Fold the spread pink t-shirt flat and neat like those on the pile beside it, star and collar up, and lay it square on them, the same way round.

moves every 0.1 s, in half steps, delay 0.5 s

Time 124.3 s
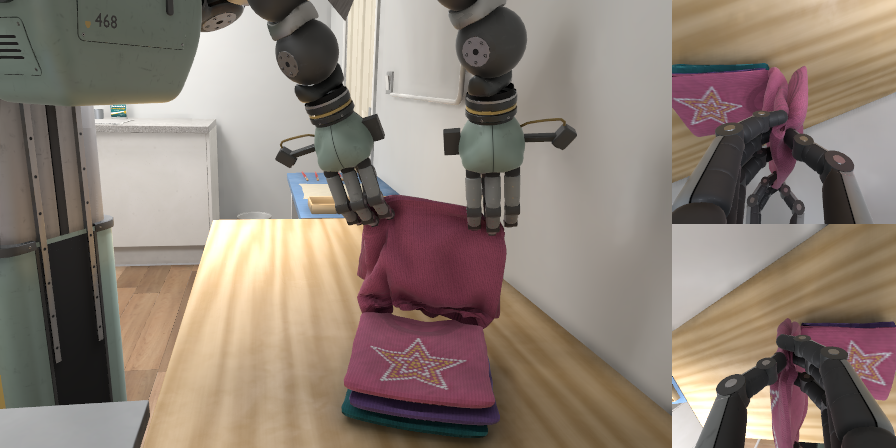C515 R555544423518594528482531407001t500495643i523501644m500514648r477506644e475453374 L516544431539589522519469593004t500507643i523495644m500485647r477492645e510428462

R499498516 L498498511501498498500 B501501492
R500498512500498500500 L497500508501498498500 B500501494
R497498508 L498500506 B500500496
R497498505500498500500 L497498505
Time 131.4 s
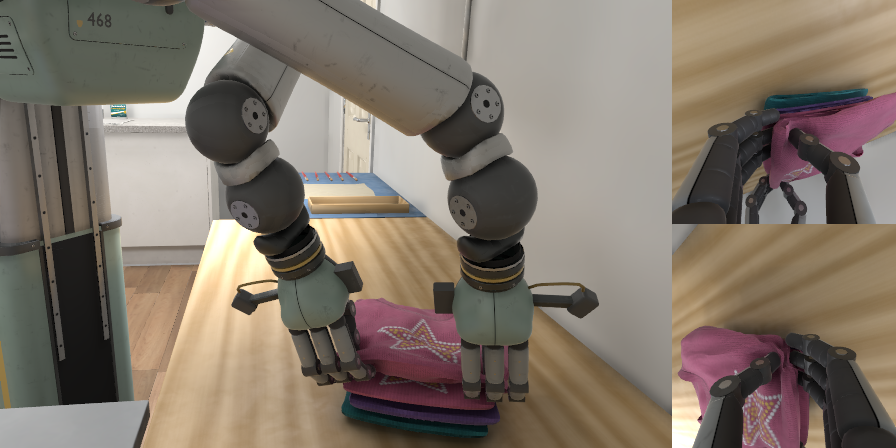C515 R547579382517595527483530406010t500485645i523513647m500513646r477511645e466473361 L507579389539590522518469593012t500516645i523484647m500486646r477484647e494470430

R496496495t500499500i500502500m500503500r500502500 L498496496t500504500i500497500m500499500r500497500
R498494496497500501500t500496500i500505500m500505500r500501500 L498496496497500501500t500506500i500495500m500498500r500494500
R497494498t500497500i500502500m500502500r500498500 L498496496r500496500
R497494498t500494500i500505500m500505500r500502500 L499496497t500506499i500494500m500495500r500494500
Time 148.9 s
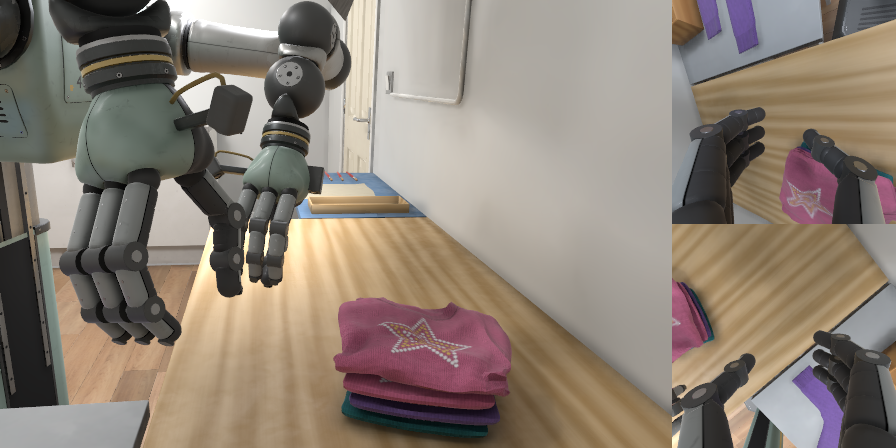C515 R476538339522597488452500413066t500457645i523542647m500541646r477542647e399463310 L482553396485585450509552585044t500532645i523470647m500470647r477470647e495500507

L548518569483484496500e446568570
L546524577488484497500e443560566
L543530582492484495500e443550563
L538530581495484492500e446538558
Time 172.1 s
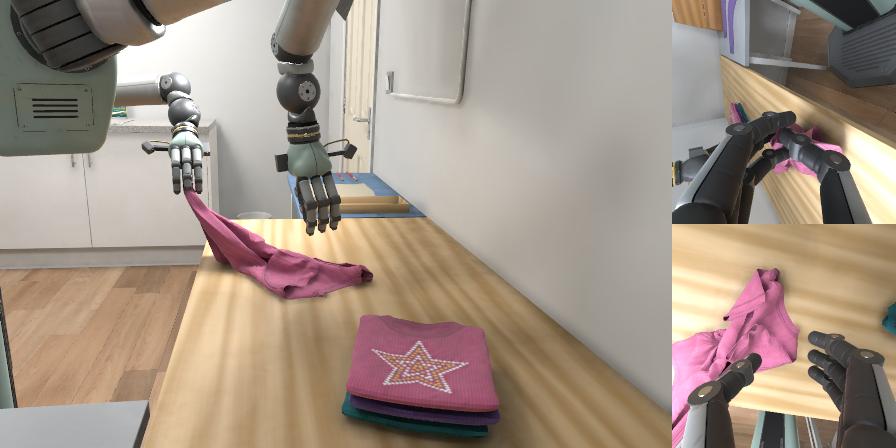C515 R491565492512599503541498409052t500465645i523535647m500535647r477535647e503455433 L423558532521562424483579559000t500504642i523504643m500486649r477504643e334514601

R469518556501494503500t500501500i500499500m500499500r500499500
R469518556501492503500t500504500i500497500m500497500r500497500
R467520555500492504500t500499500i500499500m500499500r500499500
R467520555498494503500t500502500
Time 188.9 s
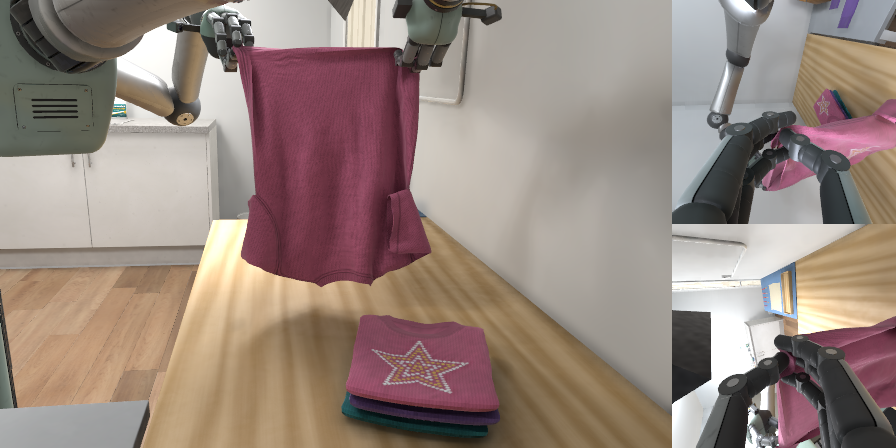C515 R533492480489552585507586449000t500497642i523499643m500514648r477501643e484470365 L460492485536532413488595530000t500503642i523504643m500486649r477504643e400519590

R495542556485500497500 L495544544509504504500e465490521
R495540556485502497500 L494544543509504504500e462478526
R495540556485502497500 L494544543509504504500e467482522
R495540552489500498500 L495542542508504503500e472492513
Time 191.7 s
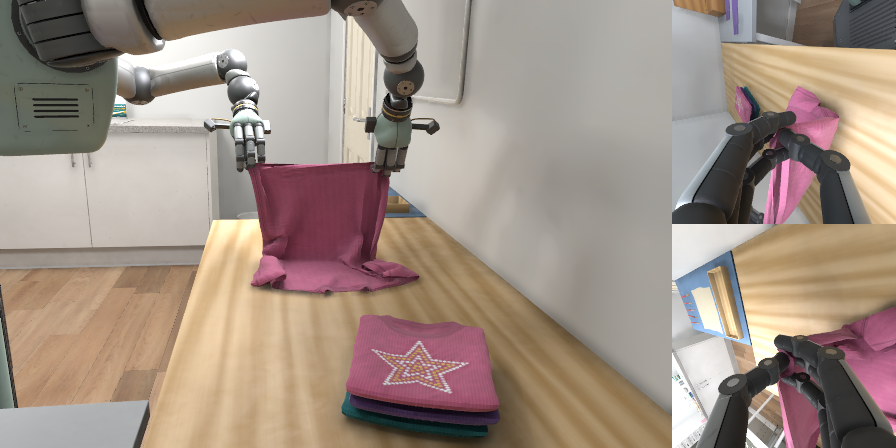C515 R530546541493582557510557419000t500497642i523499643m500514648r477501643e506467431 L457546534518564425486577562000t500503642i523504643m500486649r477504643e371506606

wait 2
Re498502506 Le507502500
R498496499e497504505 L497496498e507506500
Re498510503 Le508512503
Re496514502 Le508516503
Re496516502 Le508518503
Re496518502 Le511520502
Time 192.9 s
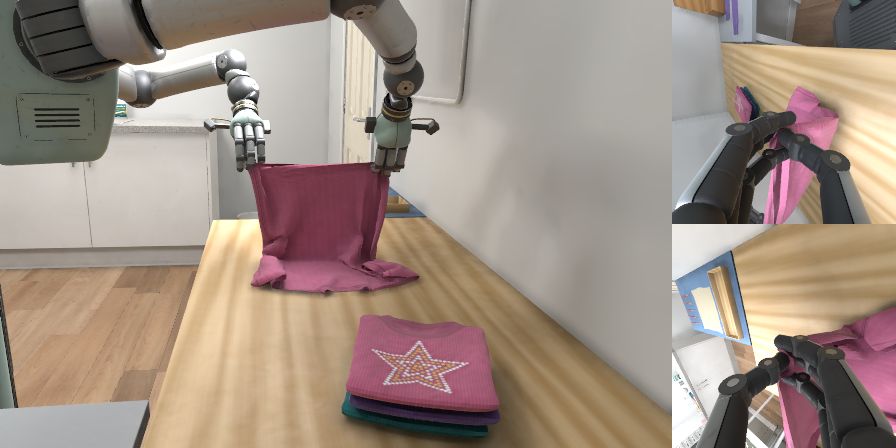C515 R530546541493582557510557419000t500497642i523499643m500514648r477501643e505469430 L457546534518564425486577562000t500503642i523504643m500486649r477504643e372510606

Re495520504 Le512520500
Re495518504 Le512518500
Re494518506 Le512518500
Re494520506 Le512520500
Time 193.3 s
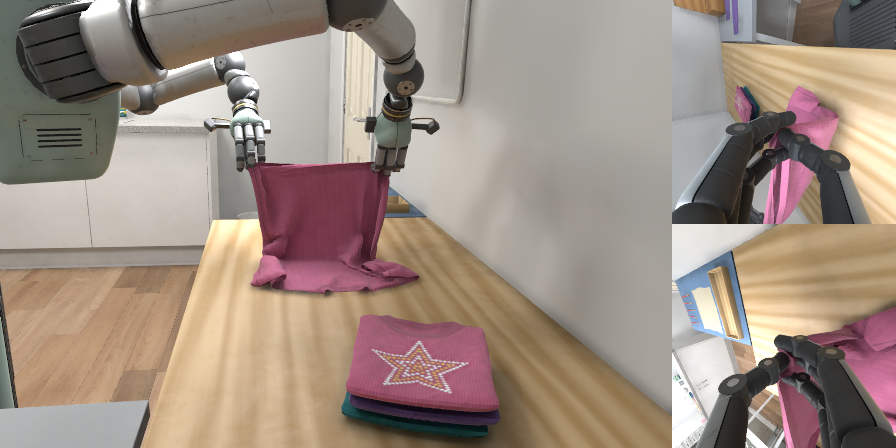C515 R530546541493582557510557419000t500497642i523499643m500514648r477501643e504473430 L457546534518564425486577562000t500503642i523504643m500486649r477504643e373514607

Re494520506 Le512520500
Re494520506 Le512518500
Re494520506 Le512518500
Re494520506 L498500499e512518500
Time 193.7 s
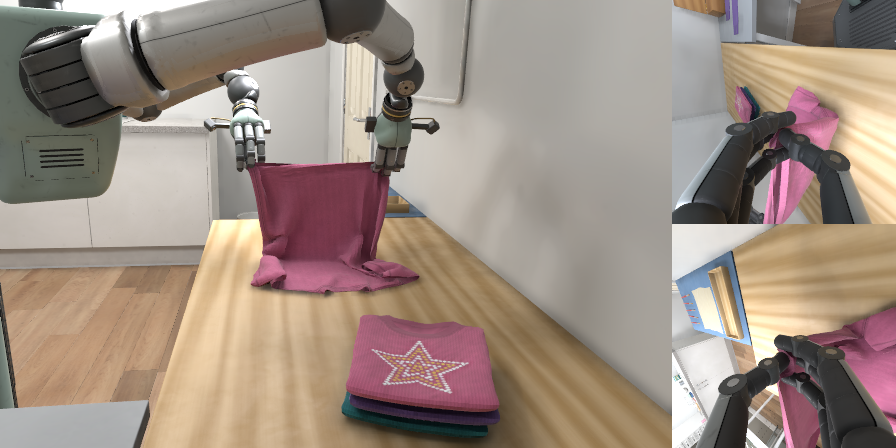C515 R530545541493582557510557419000t500497642i523499643m500514648r477501643e503476429 L457545534518564425486577562000t500503642i523504643m500486649r477504643e374519607

R498498499e494516506 Le510514499
Re496510507
hold
L498500496
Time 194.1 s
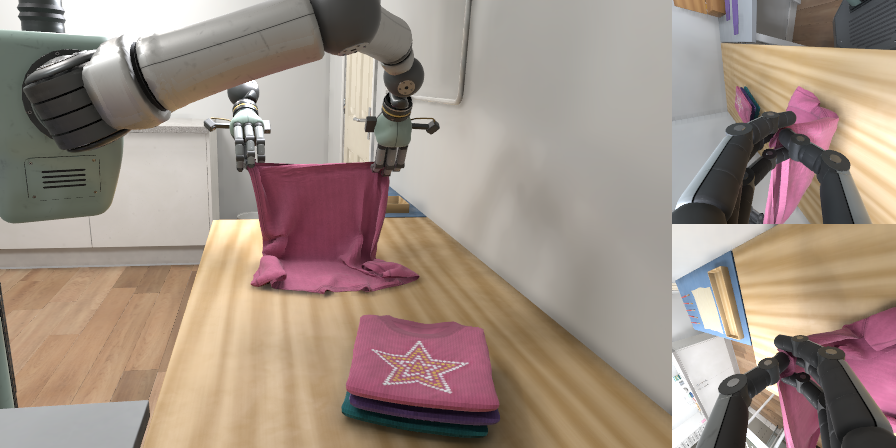C515 R530546541493582557510557419000t500497642i523499643m500514648r477501643e502480430 L457546534518564425486577562000t500503642i523504643m500486649r477504643e376523607

hold
R499502497
hold
hold
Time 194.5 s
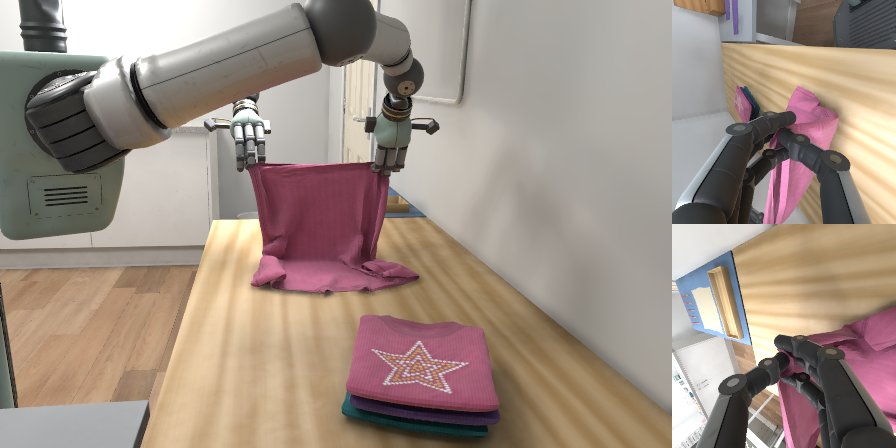C515 R530545541493582557510557419000t500497642i523499643m500514648r477501643e501482430 L457546534518564425486577562000t500503642i523504643m500486649r477504643e376525608

hold
hold
R498498496 L498498496 B501501500
L496498495 B501502499
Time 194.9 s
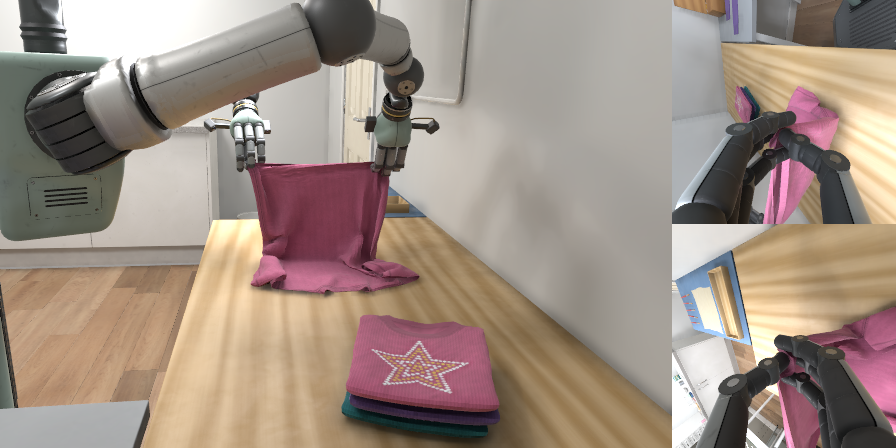C515 R530546541493582557510557419000t500497642i523499643m500514648r477501643e501482430 L457546534518564425486577562000t500503642i523504643m500486649r477504643e376525608

R498498496 L497500493 B501503498
R496498495 L495500492 B502504498
R497498493501498498500 L495498490500498500500 B503505497
R497498493 L497498491 B503506496
R498500492500498500500 L498500489 B503507496
R497498491 L494500487500498500500 B504508496
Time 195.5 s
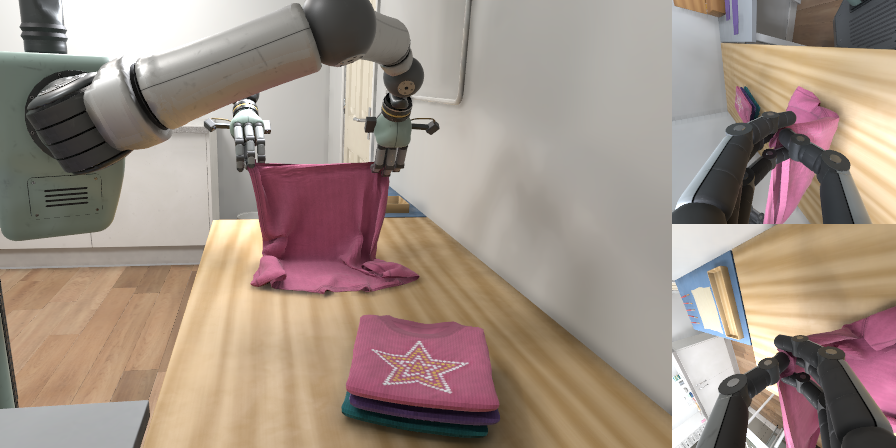C515 R530546541493582557510557418000t500497642i523499643m500514648r477501643e501482430 L457546534518564425486577562000t500503642i523504643m500486649r477504643e377525608

R494498491500498500500 L493498486 B504509495
R494498491 L494498484500498500500 B505509494
R495498490500498500500 L495498482 B505510494
R496498488 L496500481500498500500 B506511494
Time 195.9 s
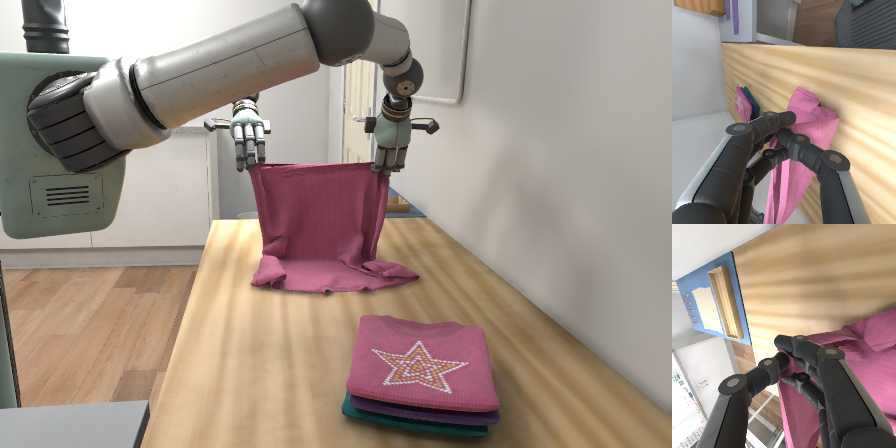C515 R530546541493582557511557419000t500497642i523499643m500514648r477501643e501482430 L457546534518564425486577562000t500503642i523504643m500486649r477504643e378526611

R494500487500496500500 L494500480500496500500 B506512493
R493498488 L491498480 B506512493
R493498486500498500500 L492498479501498498500 B506512493
R493498486500496500500 L492498479500496500500 B507513492
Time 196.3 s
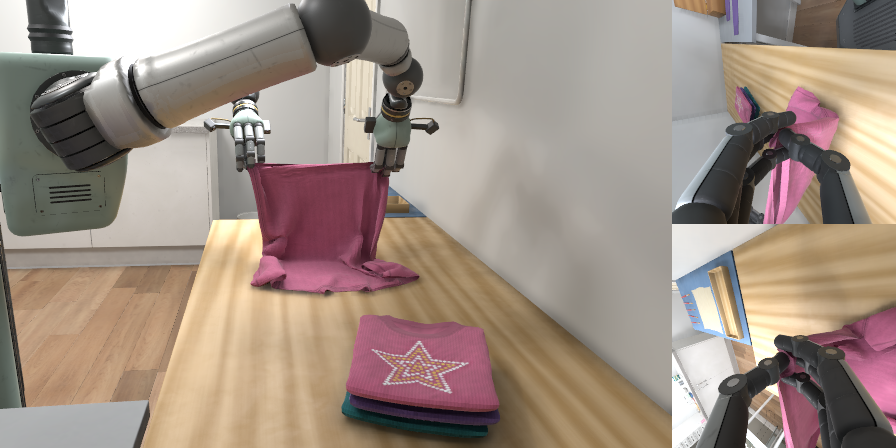C515 R530545541494582557511557419000t500497642i523499643m500514648r477501643e500482430 L457546534518564425486577562000t500503642i523504643m500486649r477504643e380527615

R494498484 L492500479500496500500 B507514492
R494500487500498500500 L492500479 B507514492
R491498487500496500500 L493498477500498500500 B507514492
R493496486 L493498474500496500500 B508515491
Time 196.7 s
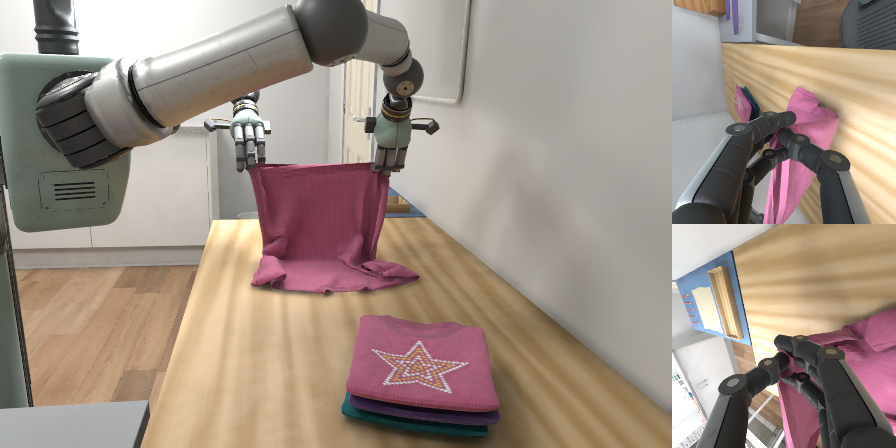C515 R530546541493582557511557419000t500497642i523499643m500514648r477501643e498482431 L457546534518564425486577562000t500503642i523504643m500486649r477504643e383528621

R494498484500496500500 L493498474500496500500 B508515491
R493500486500496500500 L491500477500496500500 B508515491
R494500484500496500500 L492500476500496500500 B508515491
R492498483 L493498474500496500500 B508515491
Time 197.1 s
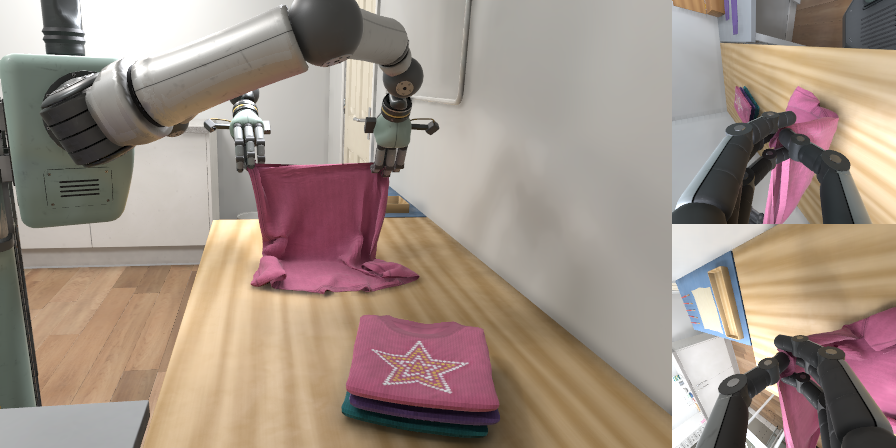C515 R529546541493582557511557419000t500497642i523499643m500514648r477501643e496482432 L457546534518564425486577563000t500503642i523504643m500486649r477504643e388529627

R491498485500496500500 L493498477 B507515491
R493498486500496500500 L492498476500498500500 B507515491
R494498484500496500500 L490498475500496500500 B508515491
R493498486 L492500479500496500500 B508514492
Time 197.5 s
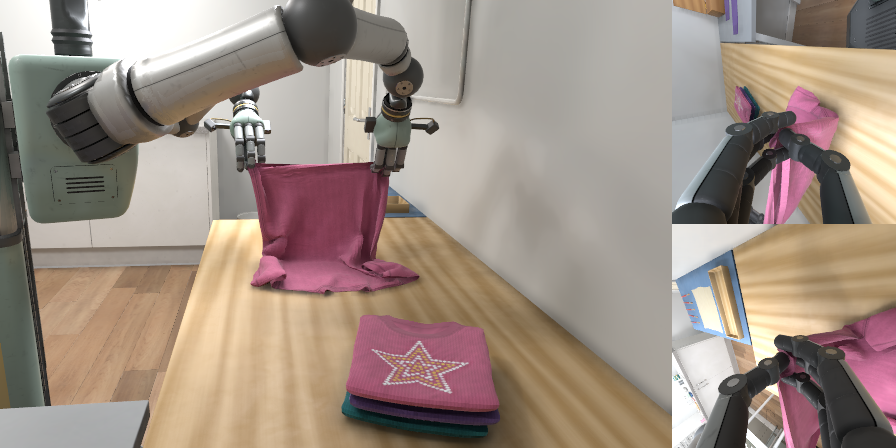C515 R530546541493582557511557419000t500497642i523499643m500514648r477501643e495483433 L457546534518564425485577563000t500503642i523504643m500486649r477504643e393530633

R494500487500498500500 L493500477500496500500 B507514492
R494498487500496500500 L493498477 B507514492
R493496486500496500500 L491498477501498498500 B507514492
R491498487 L491500480501496498500 B507513492
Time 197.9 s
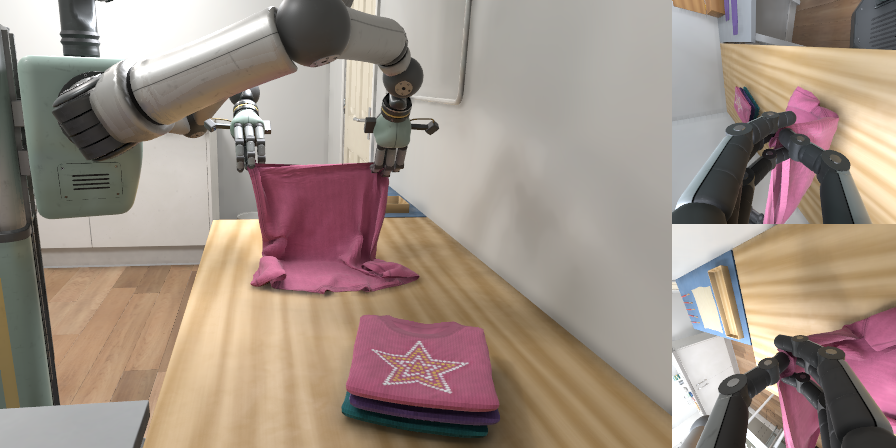C515 R529545541493582557511557419000t500497642i523499643m500514648r477501643e492483434 L457546534518564425486577563000t500503642i523504643m500486649r477504643e400530638

R493500488500498500500 L494500480 B506513492
R494498487500496500500 L494498480500498500500 B506512493
R493498488 L492498483500498500500 B506511494
R494498491500498500500 L494498484500498500500 B506510494
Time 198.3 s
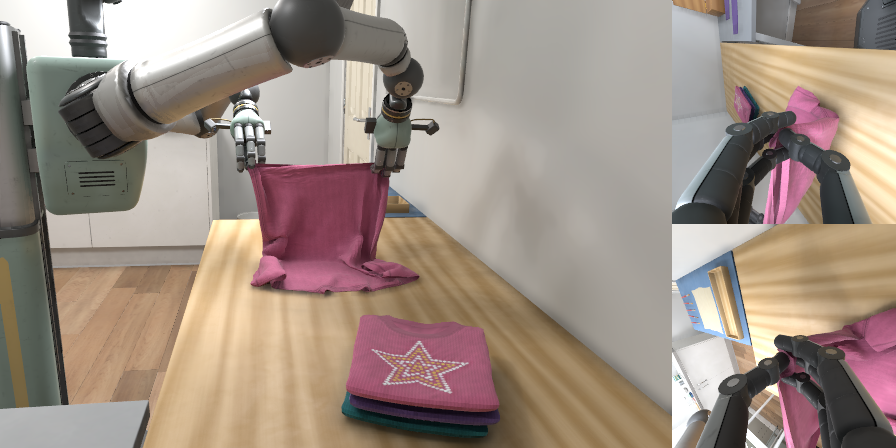C515 R530546541493582557511557419000t500497642i523499643m500514648r477501643e490483436 L457546534518564425485577563000t500503642i523504643m500486649r477504643e407531643

R497498491500498500500 L495500485500498500500 B505510494
R495498490500498500500 L495500485500498500500 B504509494
R494498491500498500500 L493498486 B504508495
R495498492500498500500 L493498486500498500500 B504507496
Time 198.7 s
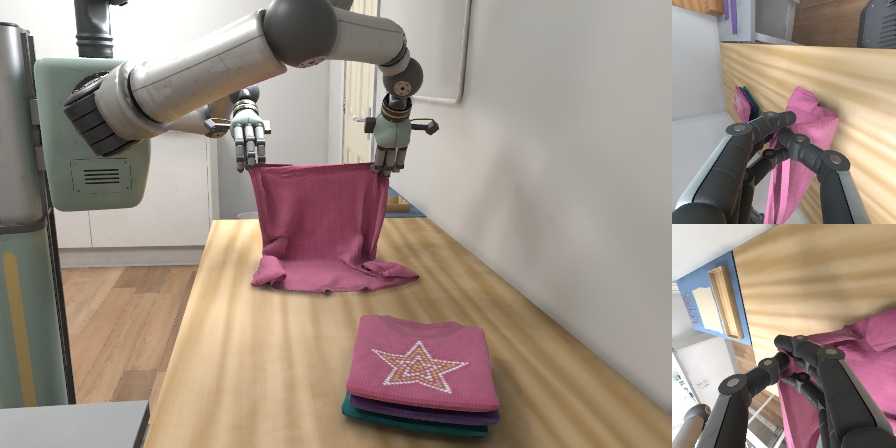C515 R529546541493582557511557419000t500497642i523499643m500514648r477501643e489483437 L457546534518564426486576563000t500503642i523504643m500486649r477504643e413531647

R497498493500498500500 L495498490 B503506497
R496498495 L497498493500498500500 B502506497
R496498495 L497498493 B502505497
R495498497 L494498494 B502504497
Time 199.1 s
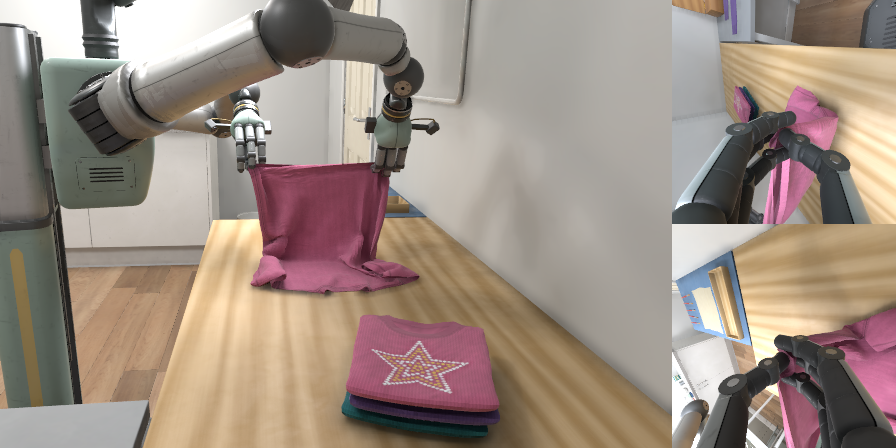C515 R529546541493582557510557419000t500497642i523499643m500514648r477501643e487483438 L457546534518564426486577563000t500503642i523504643m500486649r477504643e418531649

L496500495
B501501499
L497498498
R498498499
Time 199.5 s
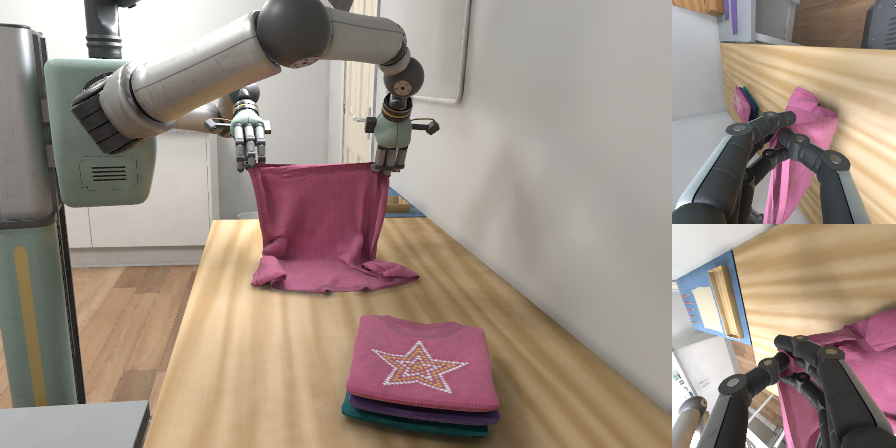C515 R529546541493582557510558419000t500497642i523499643m500514648r477501643e486483439 L457546534518564426485576563000t500503642i523504643m500486649r477504643e421531650

hold
hold
R497498501
hold
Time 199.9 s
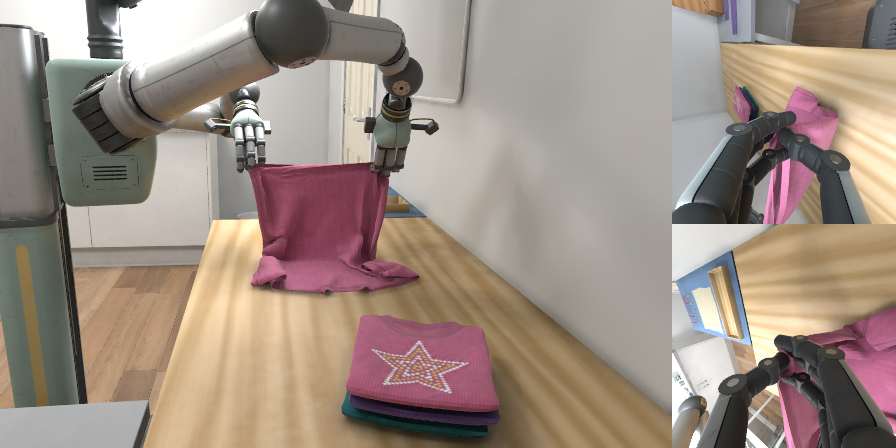C515 R530546541493582557510557419000t500497642i523499643m500514648r477501643e486483439 L457546534518564426485576563000t500503642i523504643m500486649r477504643e422531650

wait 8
R495512516495502497500 L495514516
R492526531492502495500 L494528532503500499500
R490532538490502494500 L491532540504500500500
R490532538488502492500 L492532538503500502500
R492532535488504492500 L493532536503500502500
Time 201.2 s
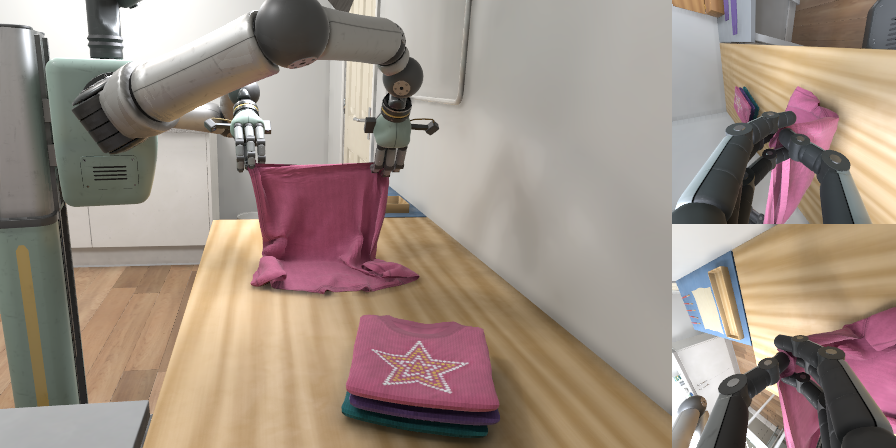C515 R529546541493582557510557419000t500497642i523499643m500514648r477501643e486483439 L457546534518564426486576563000t500503642i523504643m500486649r477504643e422531650

R492532535488504492500 L493534536504500500500
R492532535491504492500 L493534536504500500500
R492532535491502492500 L493532536504500500500
R490532534490502494500 L493532536504500500500
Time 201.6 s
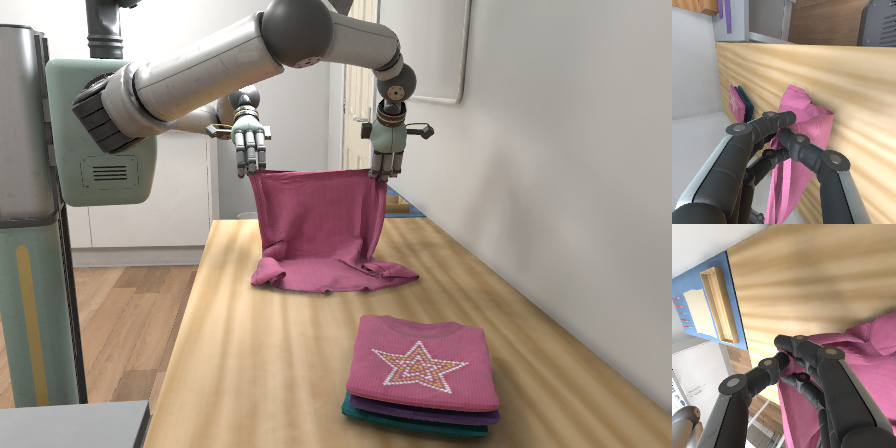C515 R528552547497585552511552415000t500497642i523499643m500514648r477501643e489483447 L456552541517566427485575564000t500503642i523504643m500486649r477504643e414534655

R490532534488504492500 L492532535504500500500
R490532534488504492500 L492532535503500502500
R492530535490502494500 L493532536504500500500
R493530536491502492500 L493532536506502502500
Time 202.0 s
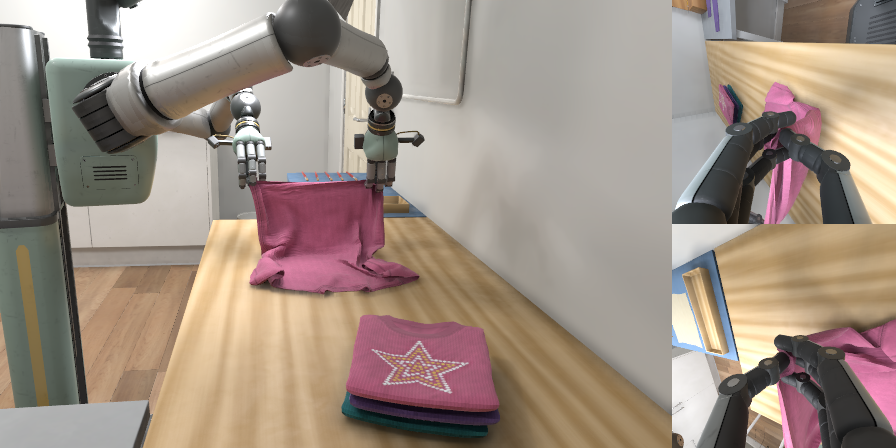C515 R527559555503589545512544411000t500497642i523499643m500514649r477501643e491482457 L455559549517568429485573566000t500503642i523504643m500486649r477504643e405536659

R493526533491502492500 L494528532506504502500
R495516518 L497516519504502500500
R498504503498500499500
hold
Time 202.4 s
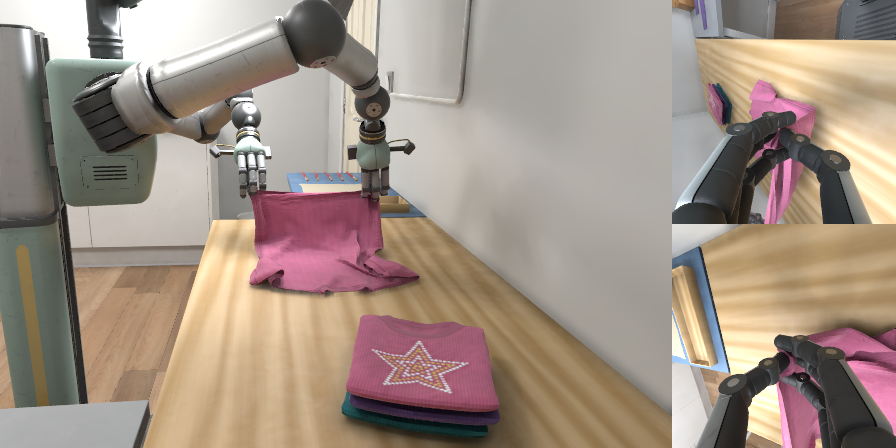C515 R525567563508593537512535407000t500498642i523499643m500514649r477501643e493483469 L454567557516570430484571568000t500503642i523504643m500486649r477504643e397538662

hold
R498498499
hold
L498498496
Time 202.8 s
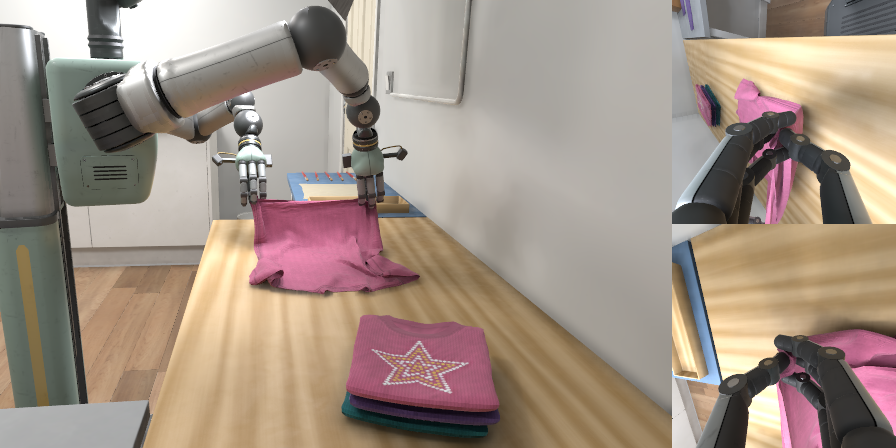C515 R525572569512594531512530405000t500498642i523499643m500514649r477501643e493483477 L453572563515572432485569571000t500503642i523504643m500486649r477504643e393538663

R500498500
hold
hold
hold
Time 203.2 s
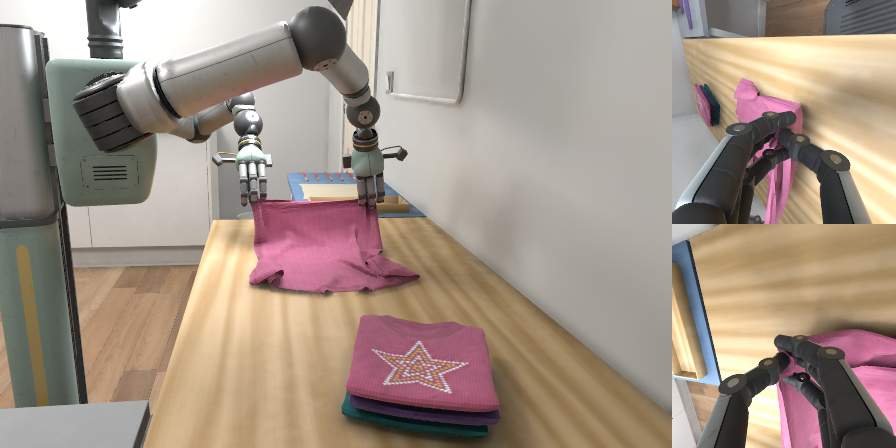C515 R524572569512594531513530405000t500498642i523499643m500514649r477501643e493483477 L454572563515572433485569571000t500503642i523504643m500486649r477504643e393538663

hold
R497510512495500497500 L497512512504502500500
R495524526492502495500 L495524530508506503500
R493530533490502494500 L494528539508506503500
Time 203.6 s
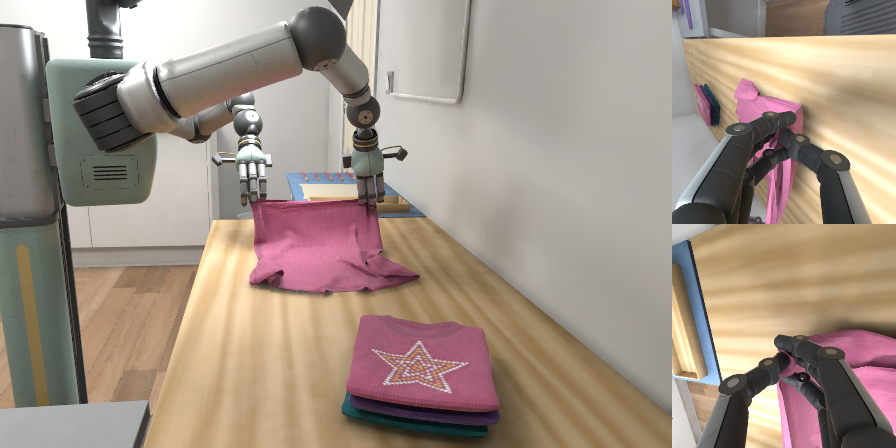C515 R525572569512594531513530405000t500498642i523499643m500514649r477501643e493483477 L453572563515572433485569571000t500503642i523504643m500486649r477504643e394538663

R492530535488502492500 L493528536508504503500
R492528535488502492500 L492530535509504501500
R493526533491502492500 L495528534509504501500
R493528533491502492500 L495528534509504501500e488482507
R495530534490500494500 L493528533508504503500e487476509
